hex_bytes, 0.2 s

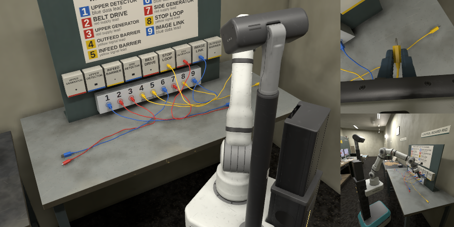R 289 708 1602, 0 86 50, 100 0 0, 13. Base. Camera 936, -3 54 84, 100 6 0

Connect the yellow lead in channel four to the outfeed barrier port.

8E86FF8748E57F5667FFF800800800
